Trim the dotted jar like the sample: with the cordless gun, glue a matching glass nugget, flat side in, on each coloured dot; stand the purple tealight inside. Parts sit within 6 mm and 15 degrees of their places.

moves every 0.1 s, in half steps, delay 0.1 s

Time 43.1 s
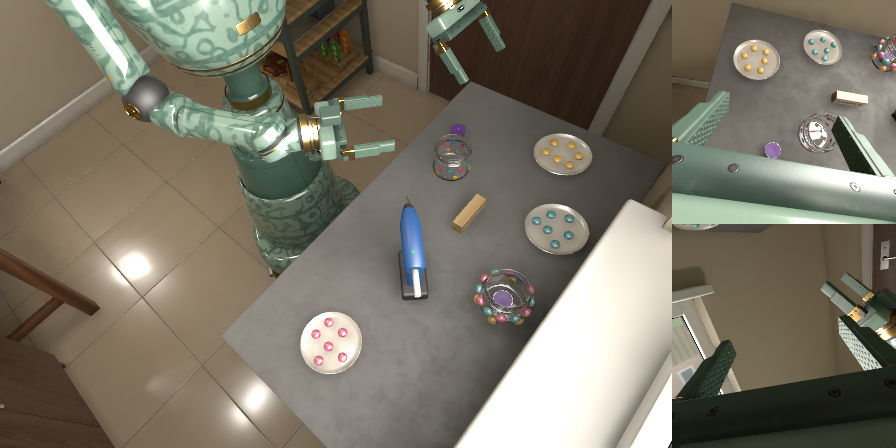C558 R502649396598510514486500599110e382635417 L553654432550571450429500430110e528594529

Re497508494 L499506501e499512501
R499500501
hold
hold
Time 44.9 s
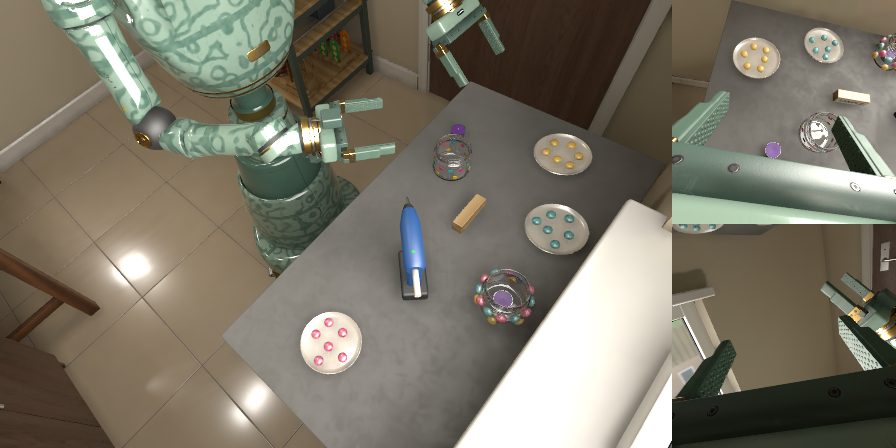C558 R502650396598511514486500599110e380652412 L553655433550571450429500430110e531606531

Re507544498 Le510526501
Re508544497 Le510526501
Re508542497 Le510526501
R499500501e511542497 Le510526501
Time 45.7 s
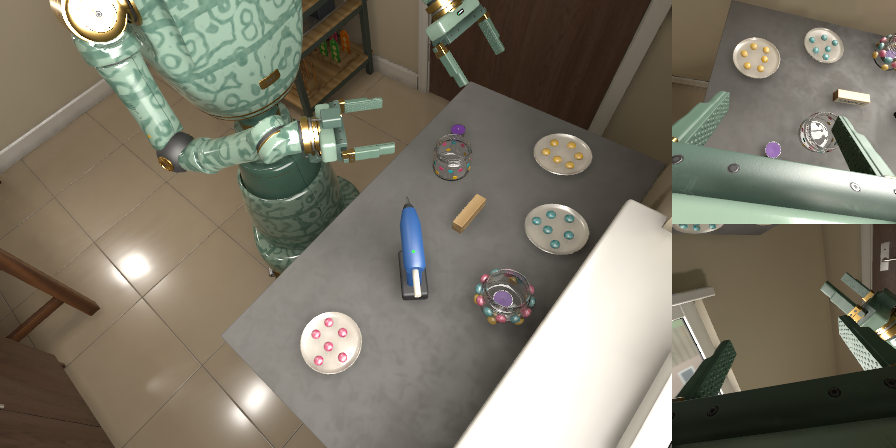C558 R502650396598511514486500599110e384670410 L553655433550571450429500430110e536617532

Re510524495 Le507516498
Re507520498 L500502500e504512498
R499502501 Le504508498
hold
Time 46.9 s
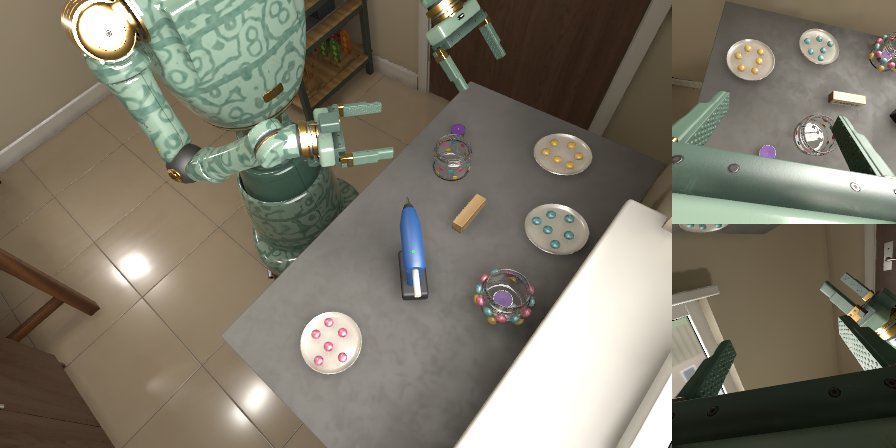C558 R501650391599511512488501599110e386677407 L552655427549570449428500431110e538620527

B522473483
B525470481
B527468480
B527467479
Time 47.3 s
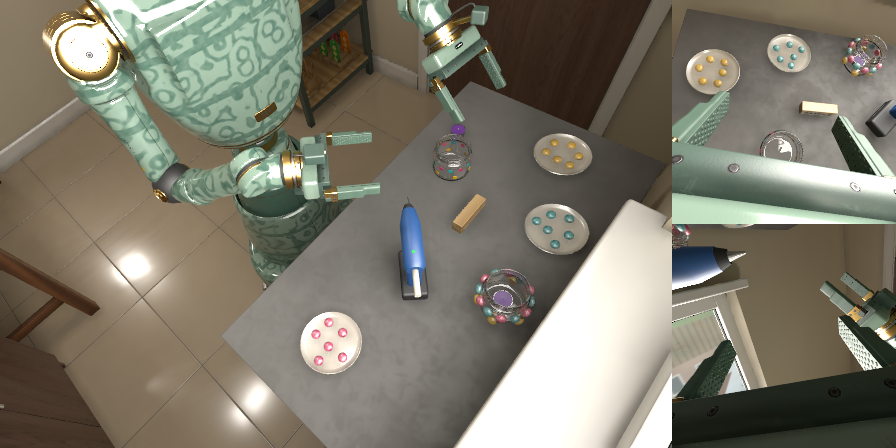C558 R494650371599510507493500600110e381677394 L548655405547571447425500434110e538620507

B526468480
B524471481
B521475484
B517479487
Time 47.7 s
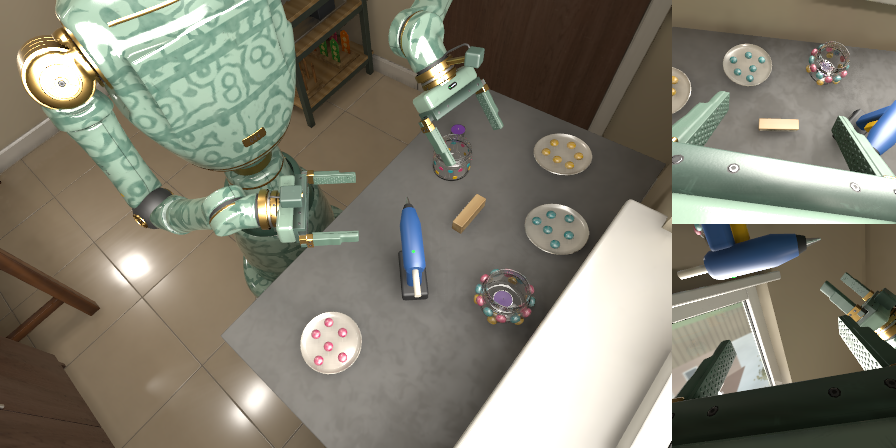C558 R486651349599510502498500600110e374677379 L541655379543571444421500439110e537620482

B512485491
B507492495
hold
hold
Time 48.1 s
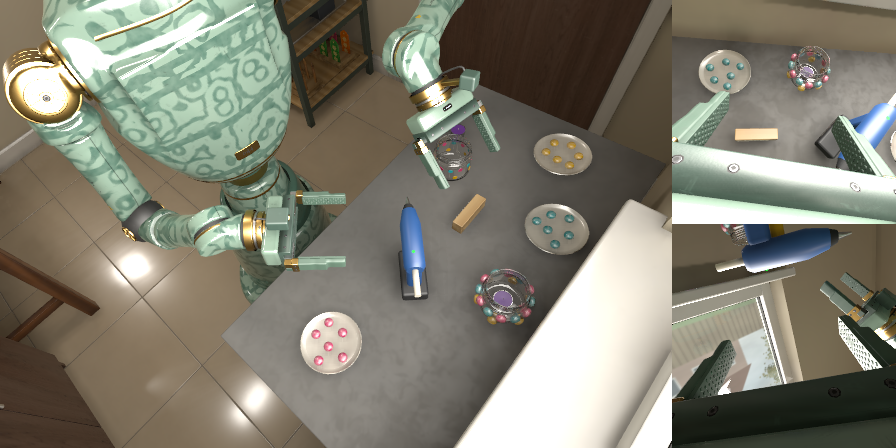C558 R482651340599510499501500600110e370677371 L537655369542571443420500441110e536620470

hold
hold
hold
hold
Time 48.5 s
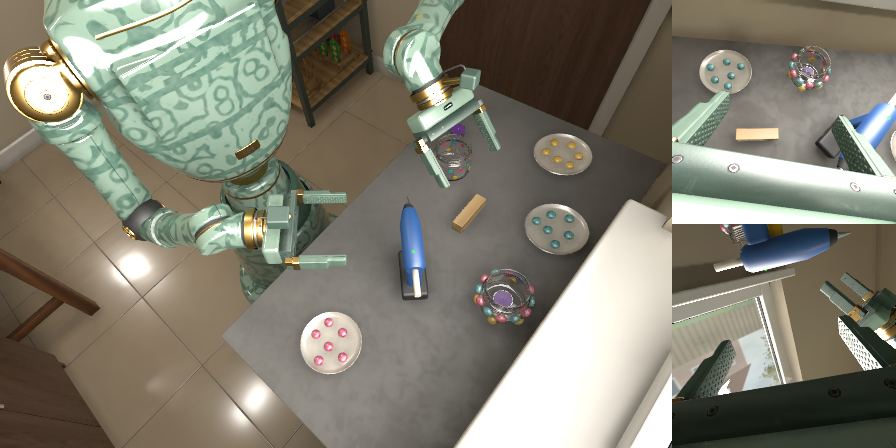C558 R482651341599510499501500600110e370677371 L538655370542571443419500441110e536620470

hold
R500500500489502502475
R498504499473504503500
R500508497451506505500
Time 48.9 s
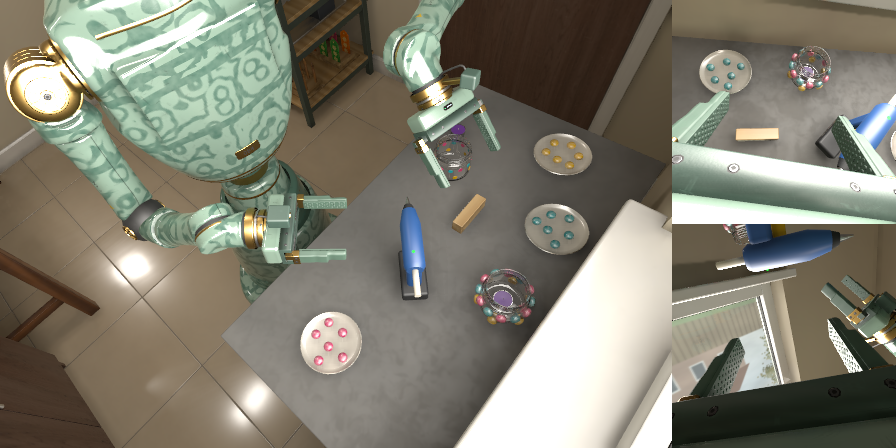C558 R482651341599511498502506600085e370677371 L538655370542571443420500441110e536620470

R500512497432506506500
R500514497418506509500
R500514497409504512500
R500512497406502512500e482498487
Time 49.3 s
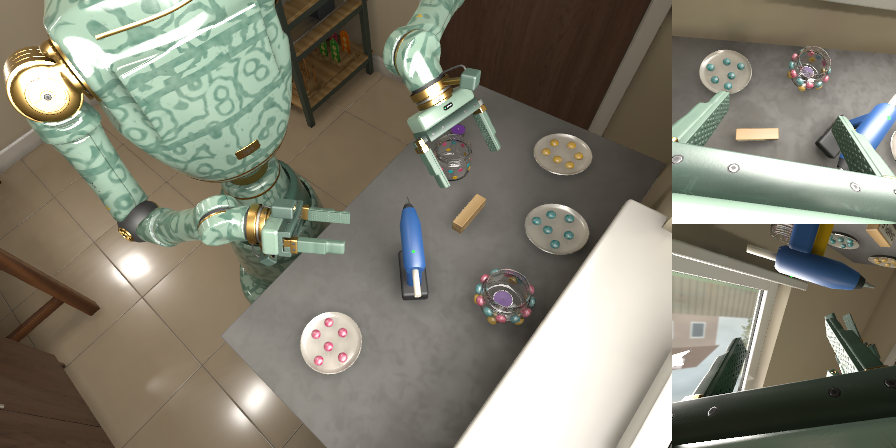C558 R482654340598513487504556583085e367677371 L538655370542571443420500441110e536620470

R500512497406500512500
R501514498406498512500
R501512498406496512500
R500512500407494511500
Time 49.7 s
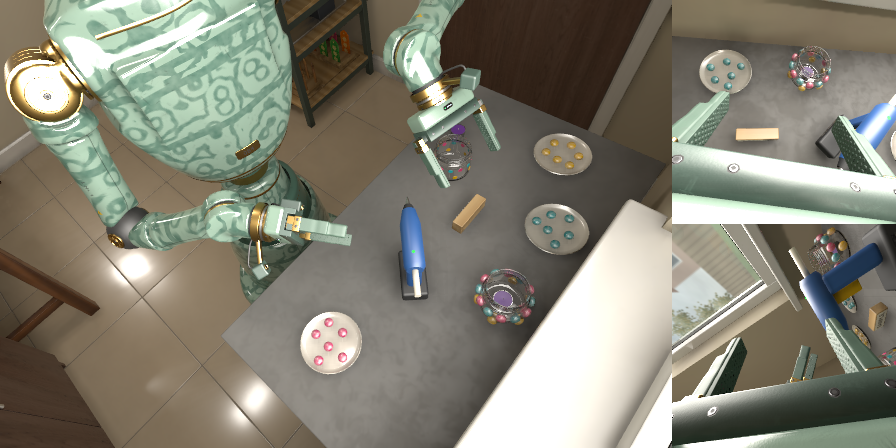C558 R482656340597511479495596527085e363675366 L538655370542571443419500441110e536620470

R500512500407492511500
R500512503406488512500
R500512503406488512500
R500512503407486511500
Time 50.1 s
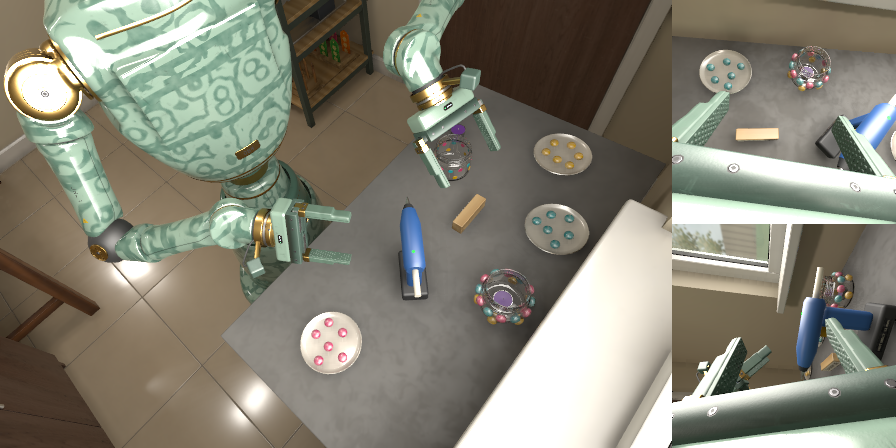C558 R483659340598505480487590458085e359671357 L538655370542571443420500441110e536620470

R500514503408484509500
R505520503414484508500
R509530504422484507500
R517544504437484507500
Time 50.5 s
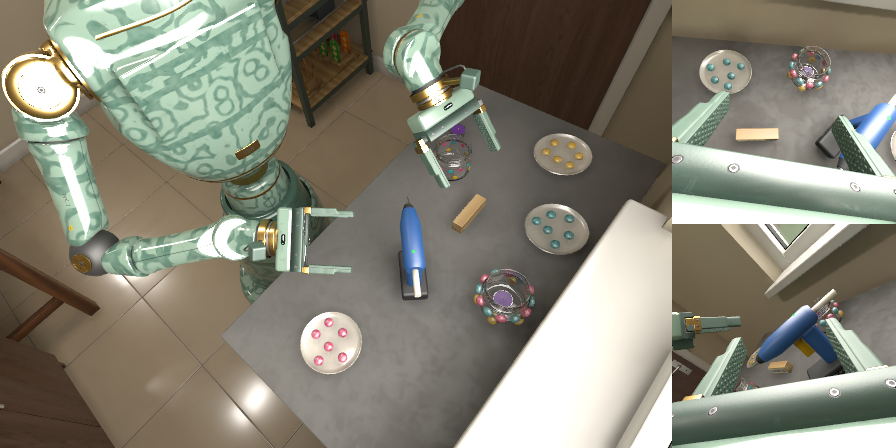C558 R484663341599502489490544411085e356665347 L538655370542571443420500441110e536620470

R522556503448486505500
R525560503459490503500
R523558502469492503500
R516544501479494502500
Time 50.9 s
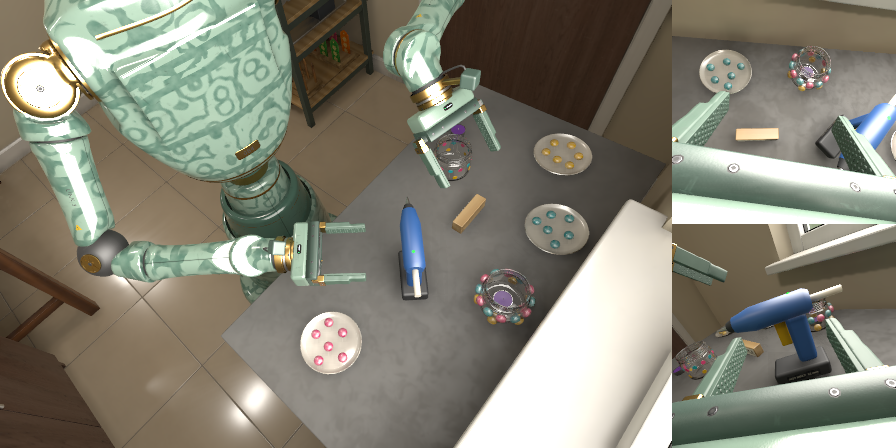C558 R488675341600503498498508400085e361665346 L538655370542571443420500441110e536620470

R510528502487496501500
R504512501494500501500
hold
hold
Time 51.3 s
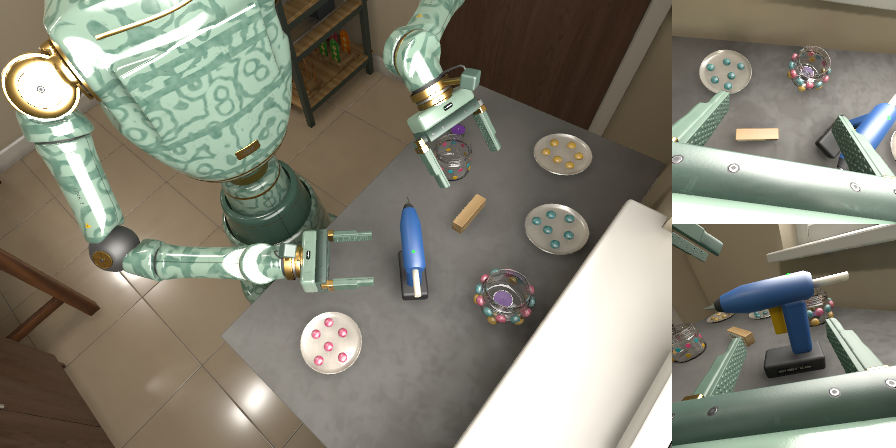C558 R490680341600503500500500400085e364667349 L538655370542571443420500441110e536620470

R500500500500500500500
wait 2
R499498502
hold
R503500500
R511500498
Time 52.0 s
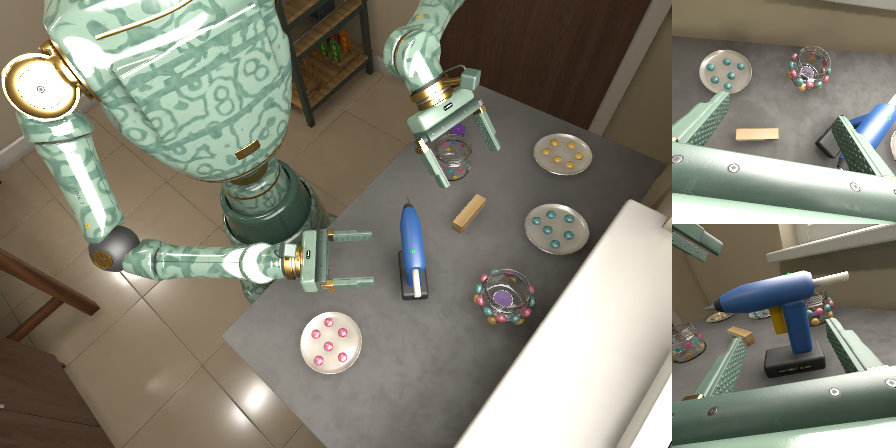C558 R490680341600503500500500400085e364667349 L538655370542571443420500441110e536620470

R524502497
R536504498
R547504496
R554504496
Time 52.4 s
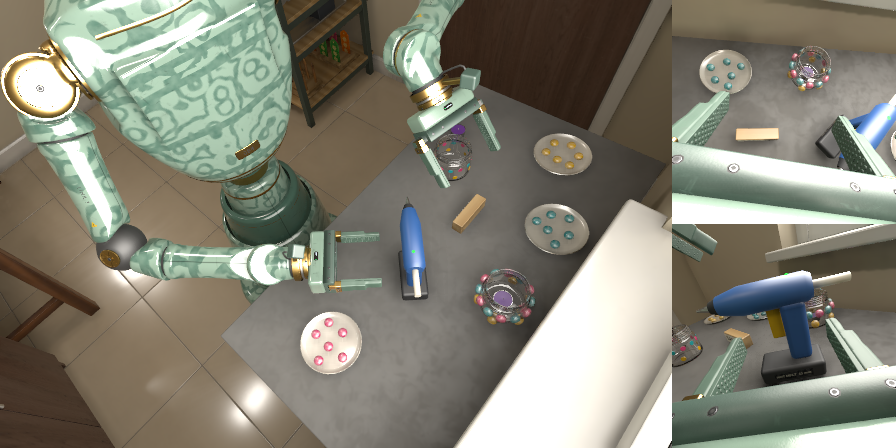C558 R495681341600503500500500400085e369667350 L538655370542571443420500441110e536620470

R558502497
R562500499
R556500500
R546500500
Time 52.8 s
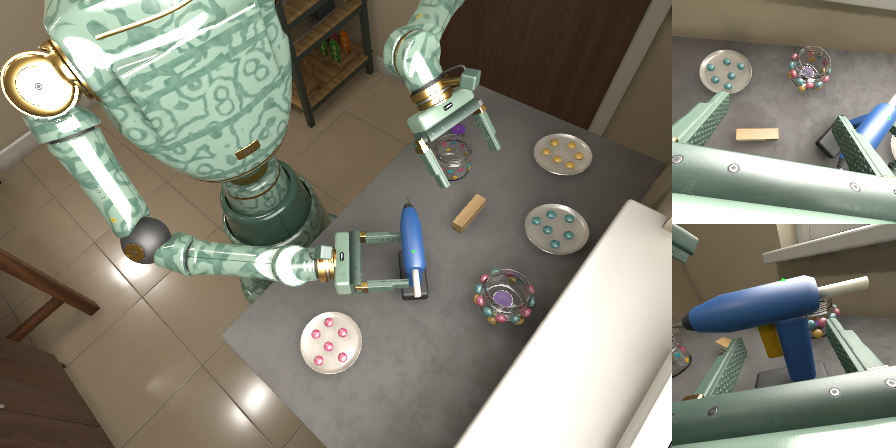C558 R508681340600503500500500400085e383666352 L538655370542571443420500441110e536620470

R533500501
R519498501
R509500501
hold
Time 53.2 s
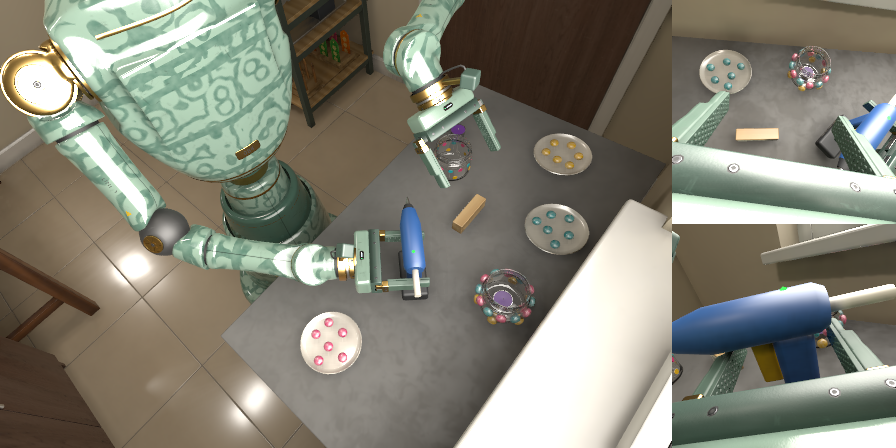C558 R516681340600503500500500400085e391664355 L538655370542571443420500441110e536620470

hold
R498498499500502500470
hold
R499500502500500500500
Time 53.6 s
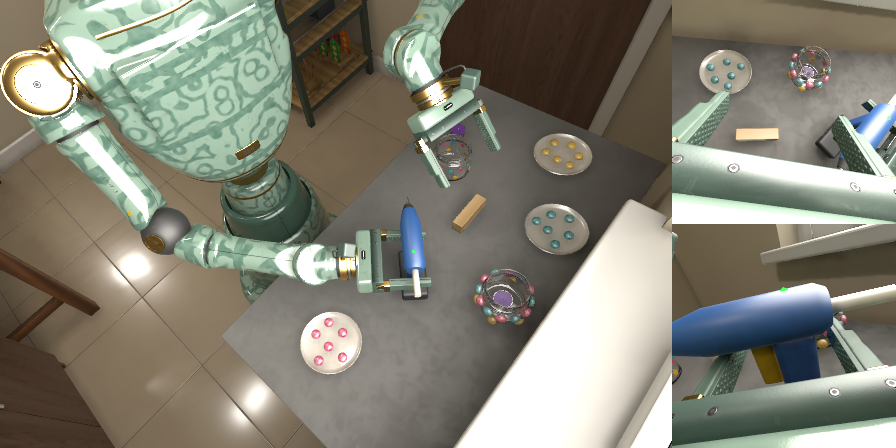C558 R516681340600503499499500400084e392664355 L538655370542571443420500441110e536620470

R499500502
hold
R500498500500500500494
hold
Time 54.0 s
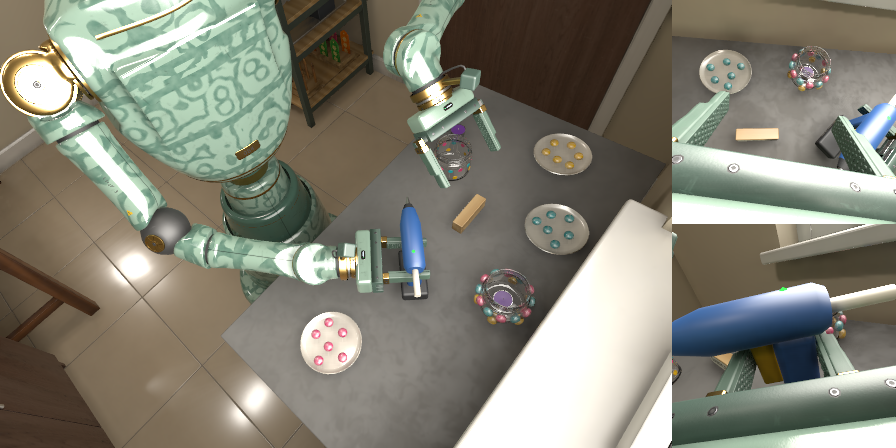C558 R516682340600503499499500400055e392664355 L538655370542571443420500441110e536620470

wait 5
R499496502
hold
hold
hold
R498494499
R498490499
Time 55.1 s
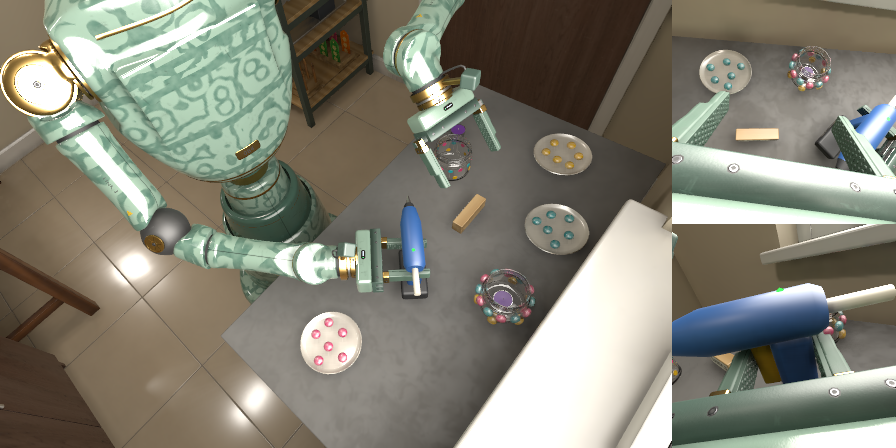C558 R516681340600504499499500400051e392664355 L538655370542571443420500441110e536620470

R497482500
R496472502
R490458500
R481448499
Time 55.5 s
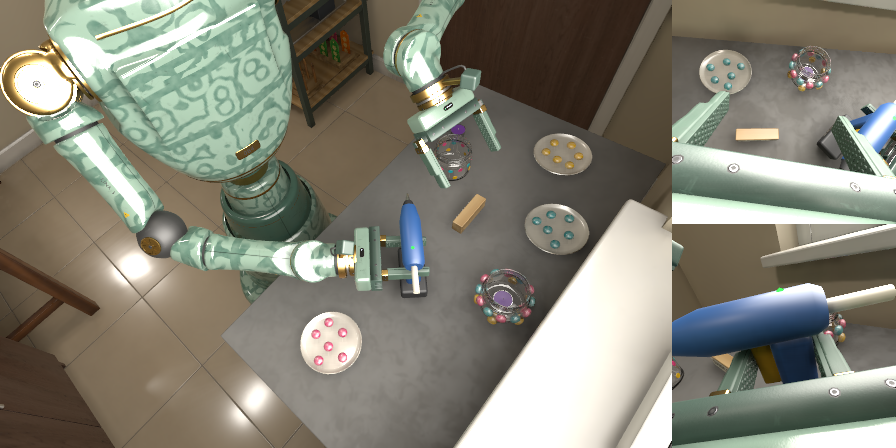C558 R516678340600504499499500400051e390663352 L538655370542571443419500441110e536620470

R471438499501502498500
R463432501
R457428499500504500500e456468447
R451424493498506499500e454468451
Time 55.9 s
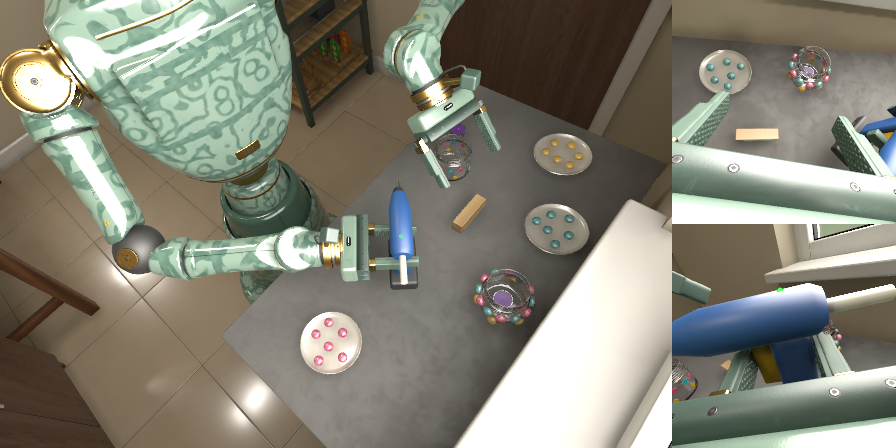C558 R510666340600503498498500400051e383658341 L538656370542571443419500441110e536620470

R448426483500508497500
R445428471500512497500
R439432458500516497500
R435434447500520497500
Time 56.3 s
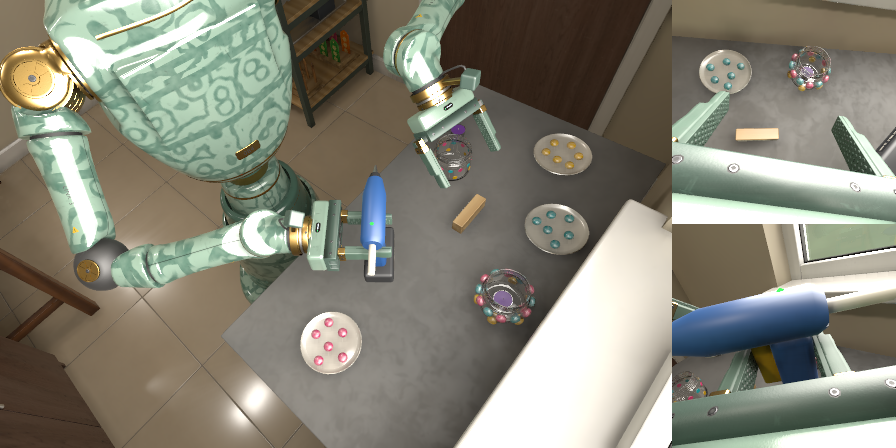C558 R499651336600503491491500400051e372651332 L538656370542571443419500441110e536621470

R435438440501524496500
R436442438499524494500
R446452445498522496500
R456462455500518497500
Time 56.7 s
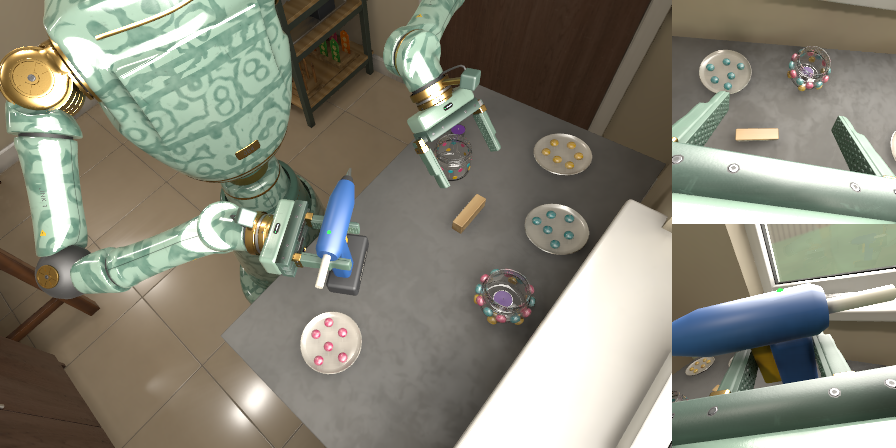C558 R485639325597501476476500403051e360646327 L538655370542571443419500441110e536621470

R470472467500514497500
R480482479
R491488491500504500500
R497494498
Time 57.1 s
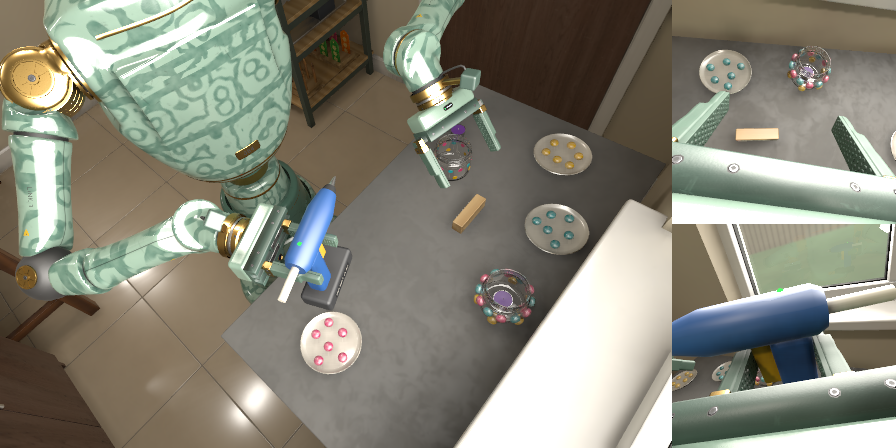C558 R478633317594500467467500406051e355644326 L538655370542571443420500441110e536621470

hold
hold
hold
L512508501499490502460
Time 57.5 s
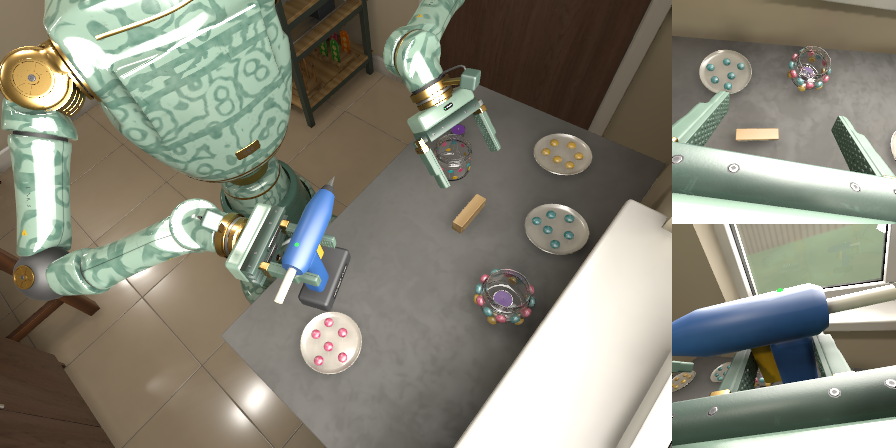C558 R478633317594500466466500406051e355644326 L538655370542571443420500441110e536621470

L529520501498476503460
L553540501498458506460
L573556500497442508474
L589568501499434504500
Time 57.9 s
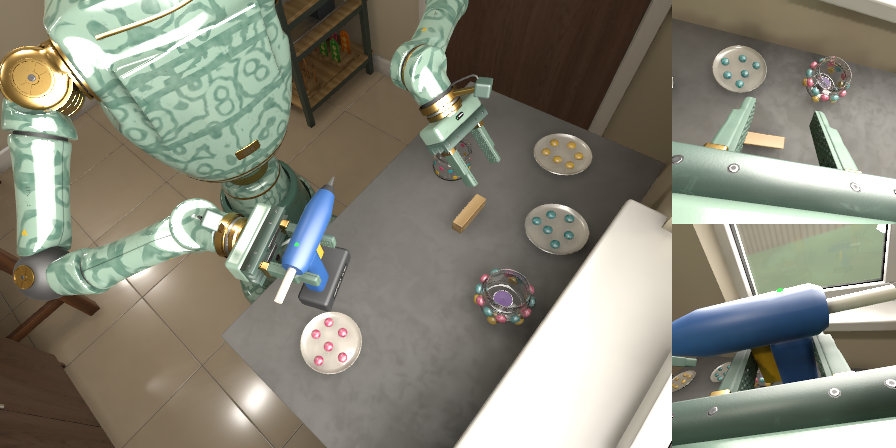C558 R478633317594500466466500406051e355644326 L546662370551572453435497424046e536623467

L597574501502432501500
L595578503504438498500
L587576502505450493500
L569568502505466493500
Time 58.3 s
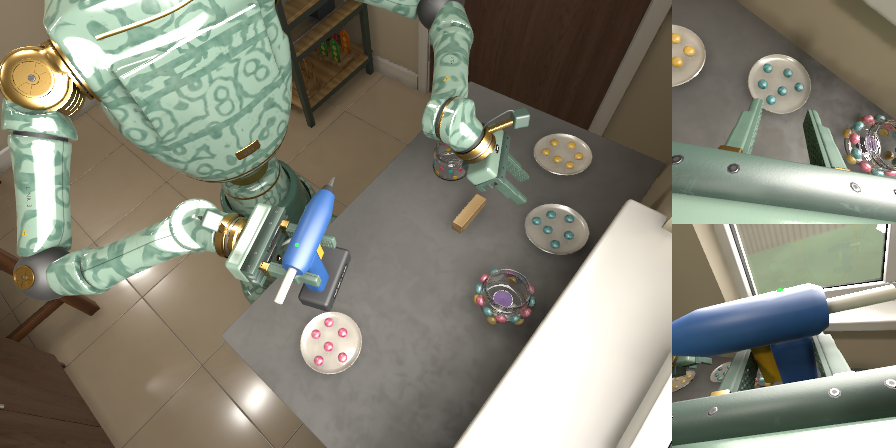C558 R478633317594500466466500406051e355644326 L566678370566573481475497403044e533631453

L552560502503478495500
L533542501
L517526500500496497500
L507512500
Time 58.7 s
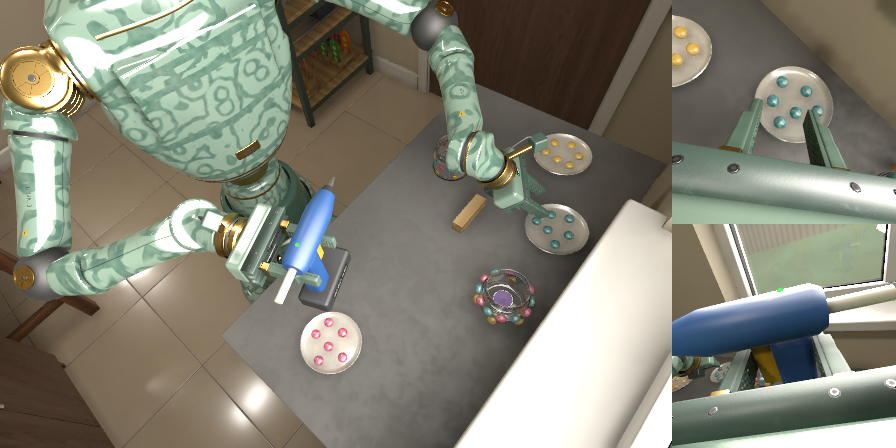C558 R478633317594500466466500406051e355644326 L576689370570571492489500401044e529636444

hold
L500498500
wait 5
L499496502
hold
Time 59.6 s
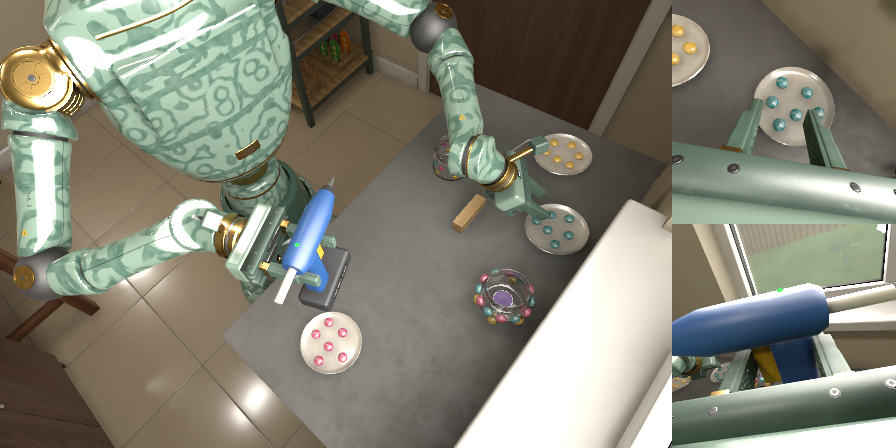C558 R478633317594500466466500406051e355644326 L577690369570571492490500401044e528637443

hold
hold
L500508500500500500480
L501520498
L502534497
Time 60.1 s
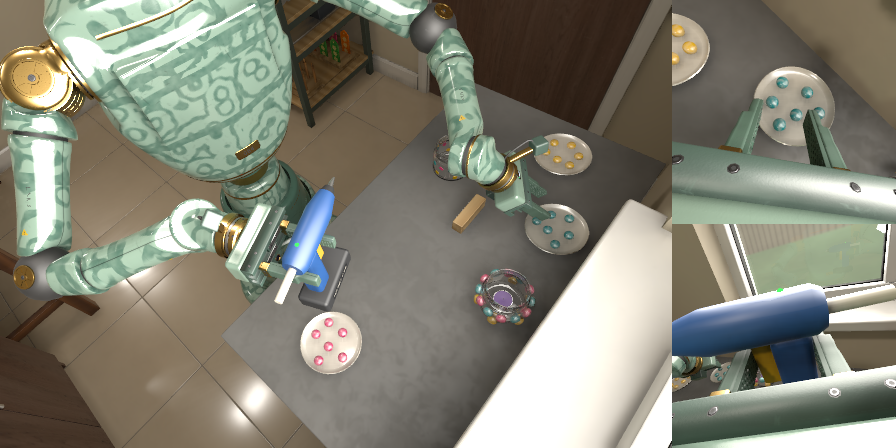C558 R478633317594500466466500406051e355644326 L577691369570571493490500401030e528637443

L505540496
L502542497502500501500
L501536498
L500526500
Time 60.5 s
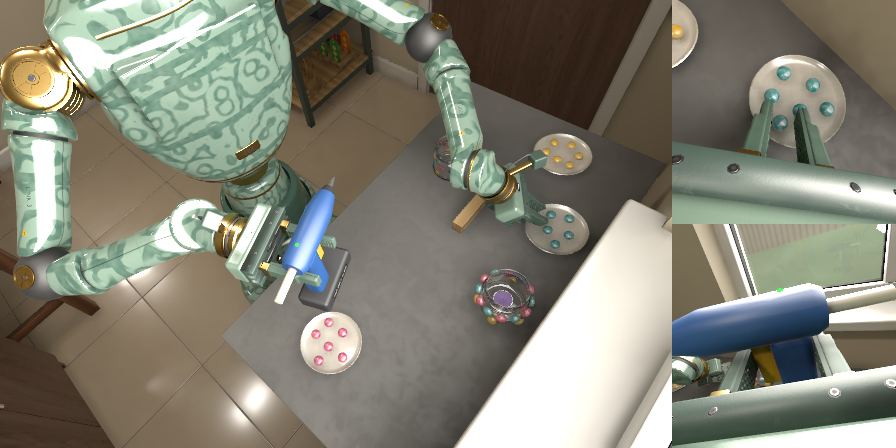C558 R478633317594500466466500406051e355644326 L578700368570571493490501401024e526639440

L499514502
L499506502
hold
hold
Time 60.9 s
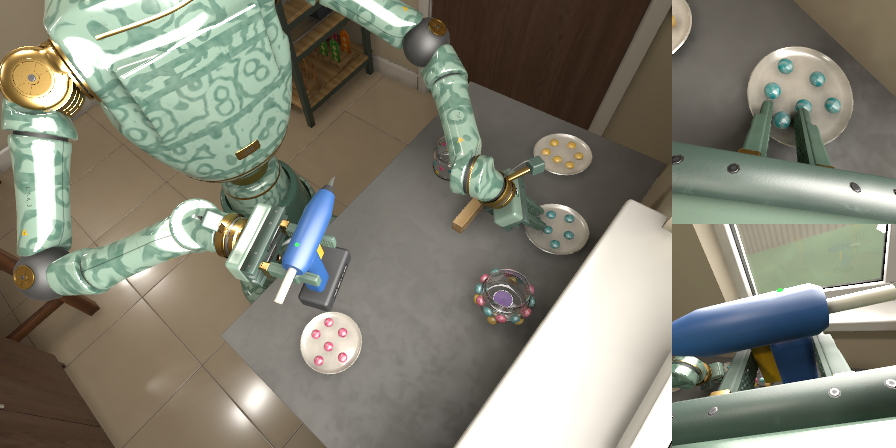C558 R478633317594500466466500406051e355644326 L578703368570571493490500401024e524641439

L497498500500500500491
hold
hold
hold
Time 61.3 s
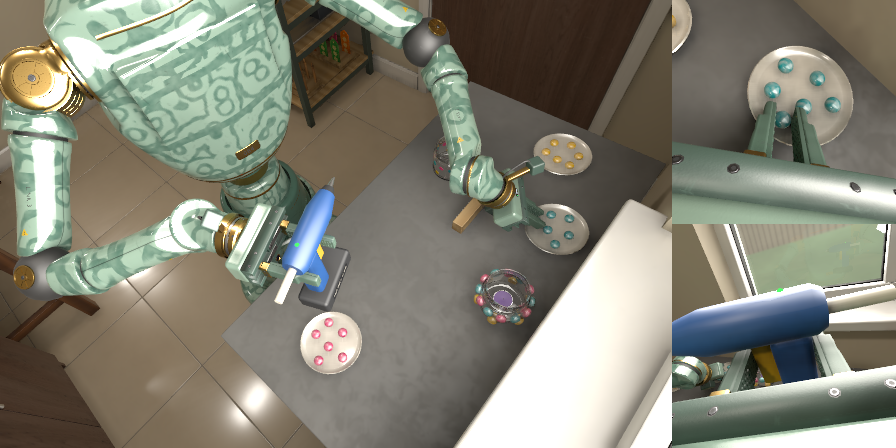C558 R478633317594500466466500406051e355644326 L578703368570571493490501401018e524641439

hold
L500498500498500499496
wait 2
L499490502
L499478502
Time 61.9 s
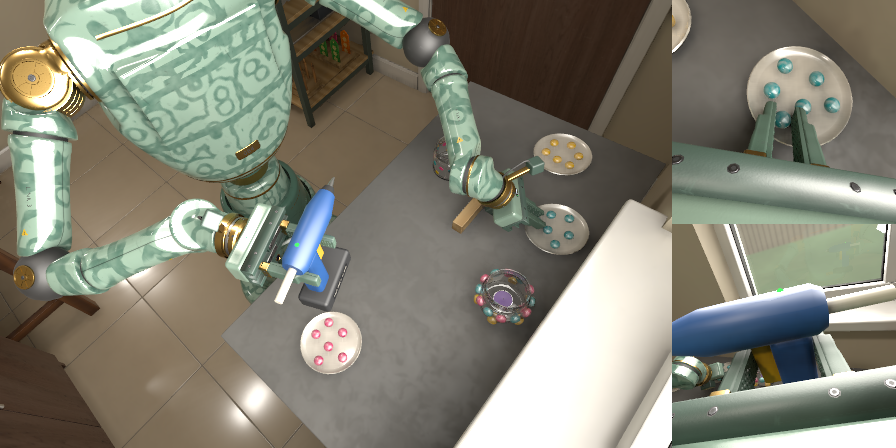C558 R478633317594500466466500406051e355644326 L578703368570571493490500401018e524641439

L496456502499498504500
L494438505496494509500
R505500506 L483420510490488518500e524466524
R514504512 L473410515484480526500
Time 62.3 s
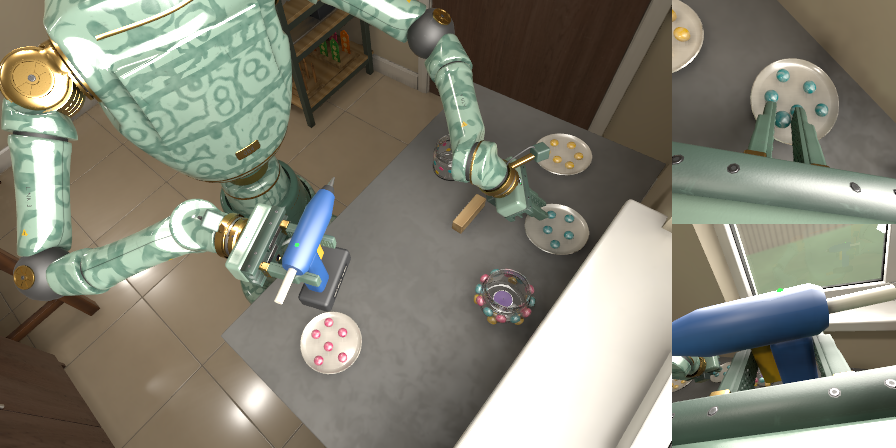C558 R478633317594500466466500406051e355644326 L577693369567574493493497400018e527638442

R527506521500498500500 L460416523479472537500
R540510530500496500500 L448428529472464547500
R555516541498494499500 L439438535463456553500
R564520552498492499500 L434444539457448555500
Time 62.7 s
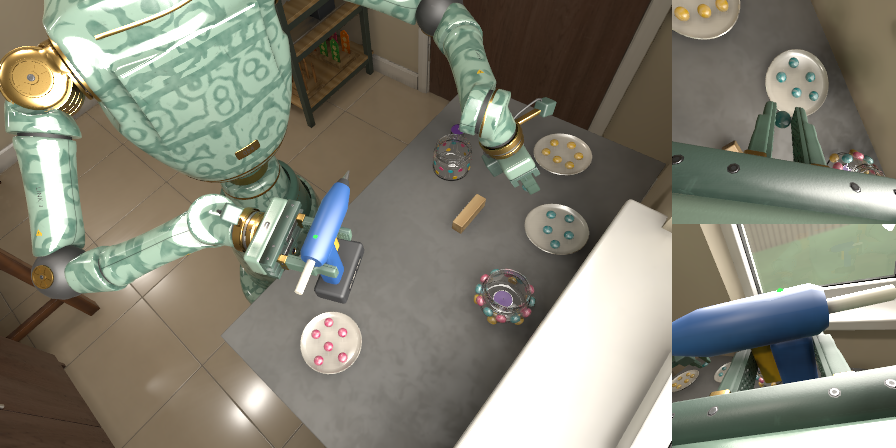C558 R485635322595500467467500405051e361646327 L567676374546588490518480404018e532631449

R574522559500492500500 L433446541449440555500
R577522561500492500500 L432446538443438553500
R579524562500492500500 L434442535440442551500
R579524562500492500500e575522543 L434440535442450548500
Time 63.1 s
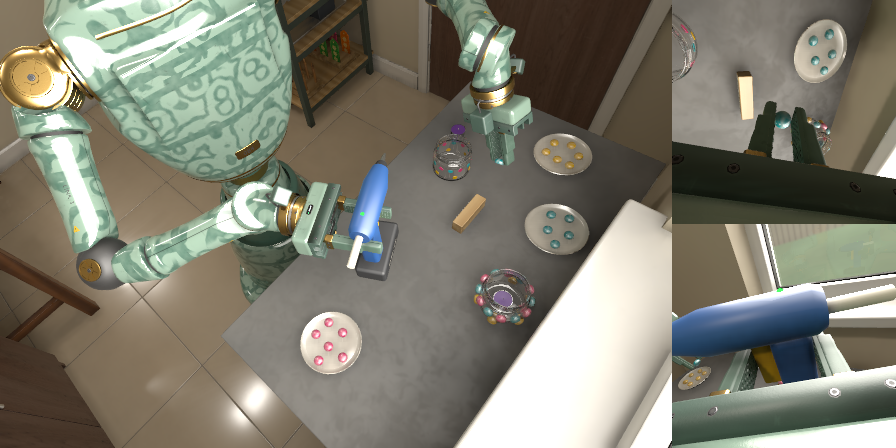C558 R501640333596500473473500404051e376651332 L553665382519593468564463432018e535627467

R575524560500492500500 L433440536447464548500e485434623
R567522554502492501500 L433440536455478551500
R556518546500494500500 L432438538468490553500
R545514536500496500500 L432440535479500554500
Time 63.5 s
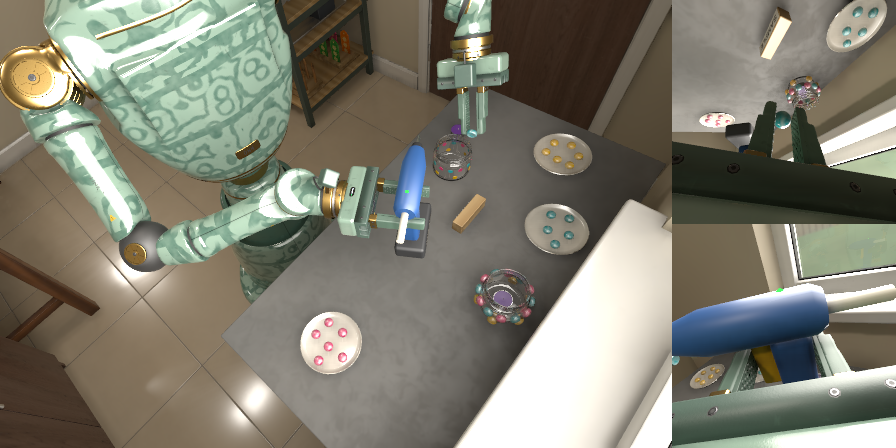C558 R517645345598500478478500402051e391654341 L539652389499580440589473462018e532614492

R532510525500496500500 L439450521487506547500
R519504515 L449462506495506535500
R508502506 L464478489500504522500
L474490477499504512500
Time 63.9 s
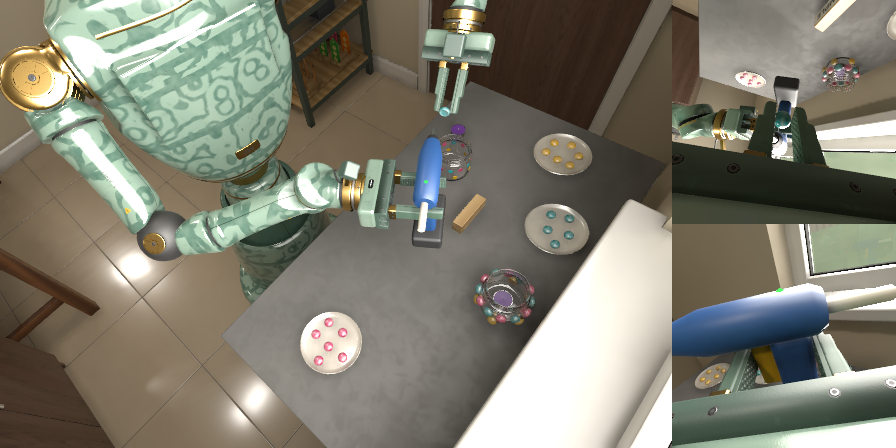C558 R523648350598499480480500402051e398655346 L528643393475572435592497461018e529603500

L486496478499502504500
L491498484
hold
hold
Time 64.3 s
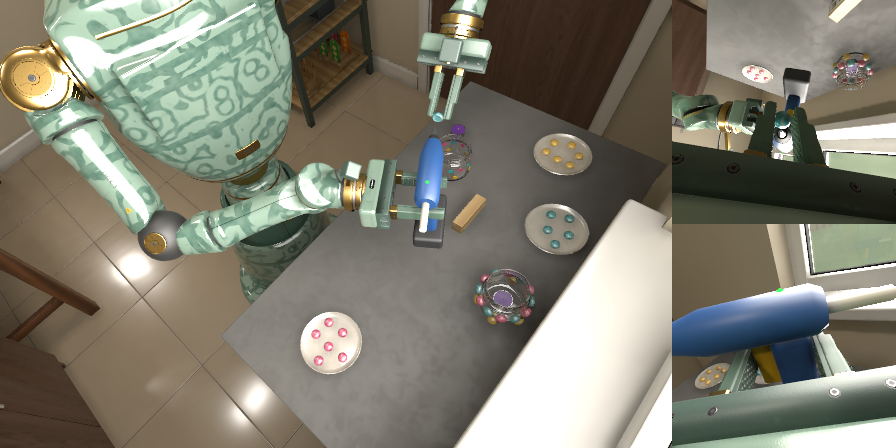C558 R523648350598500480480500402051e398655347 L525642389472571435592500460018e531609496

R499498502
hold
L498498499
L498496496
L497496491
L495494482
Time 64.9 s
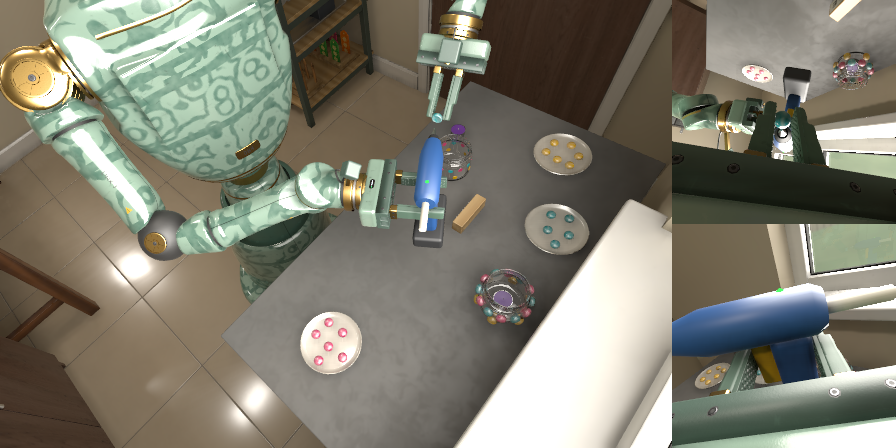C558 R523648350598500480480500402051e398655347 L525642389472571435592500460018e531610495

L493494478
L495494482
L496494488
L497496493
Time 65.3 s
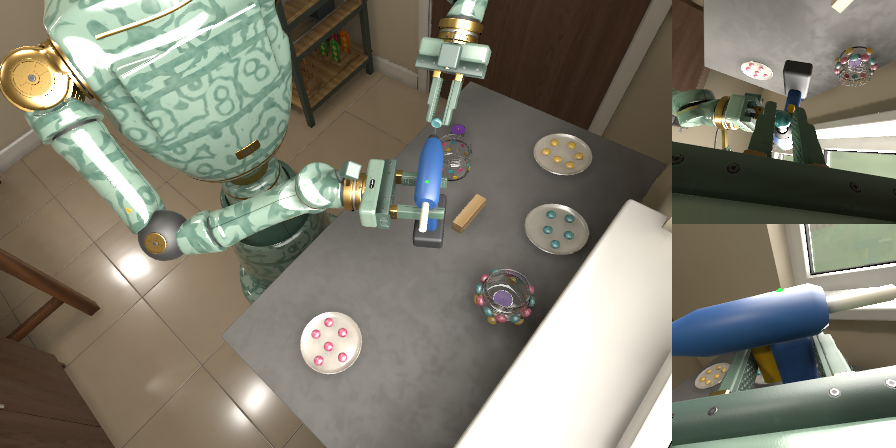C558 R523648350598500480480500402051e398655347 L524641385472571436592500460018e532613491

hold
hold
hold
L498498503
R499496502500500500490 L498496503
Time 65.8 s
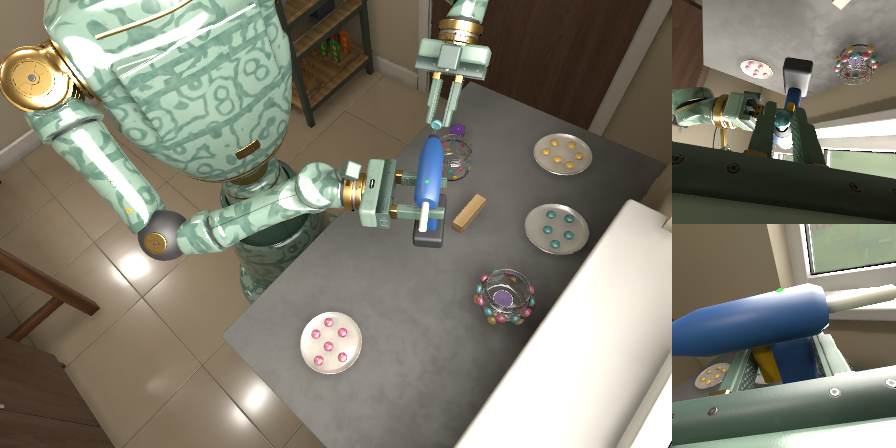C558 R523648350598500480480500402051e398655347 L524641384472571435592500460018e532614490

R499496502500500500490 L498496503
R499498502500500500490
R498498499500500500490
R498498499501500498490
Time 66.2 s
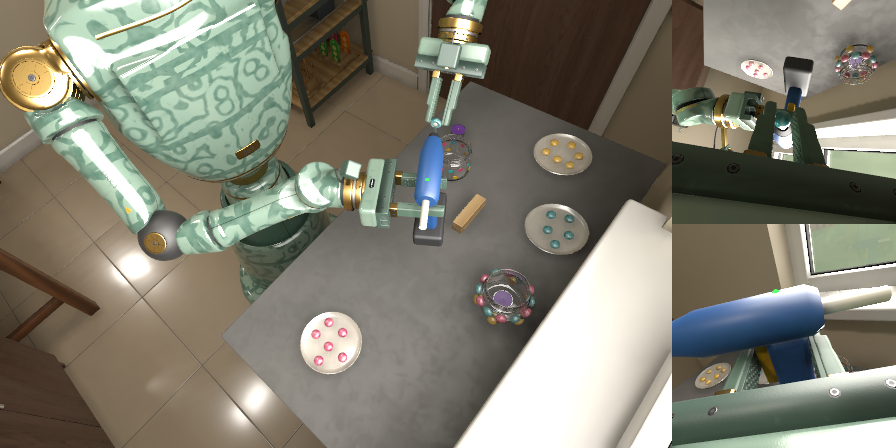C558 R523648350598500480480499402045e398654346 L524641384472571435592500460018e532614491

hold
R499498502
hold
hold
R499498502500500500510 L501500508
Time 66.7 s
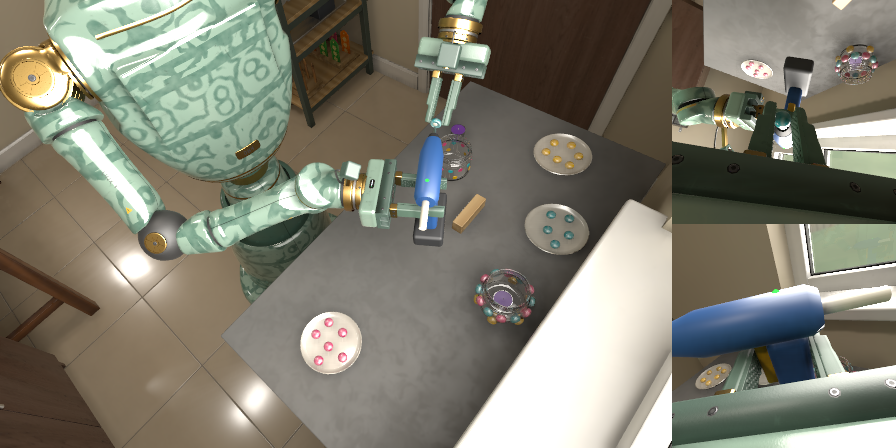C558 R523648350598499480480500402045e398655347 L524641384472571435592500460018e532614491

R499498502500500500505 L507504517501502498500
L522518532503506495500
L535536544509514491500
L551558553512526489500
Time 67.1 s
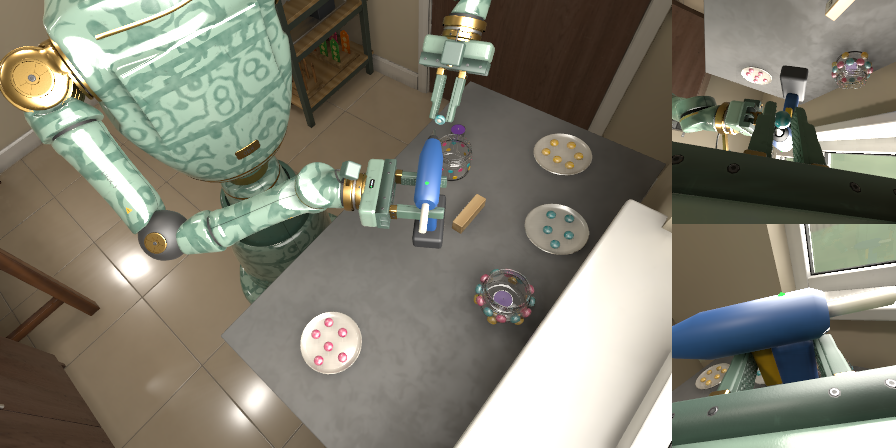C558 R523648350598499480480500402051e398655347 L527644389472573438590498457018e532611493

L559576558515536489500
L564588562515546493500
L564592562513552499500
L564592559507554505500
